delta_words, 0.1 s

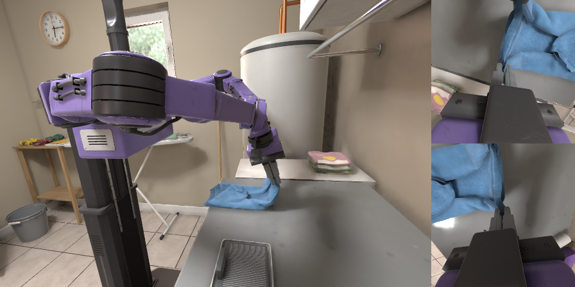R 162 262 542, 31 95 6, 93 -30 -21, 6. L 190 261 665, 24 94 -25, -93 29 21, 6. Base. Camera 1222, -2 25 97, 100 6 0

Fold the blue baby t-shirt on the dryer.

R left 38 up 11 away 10 tipright 7 open 1 L left 38 up 11 away 9 ccw 1 tipright 7 open 1 B500500500
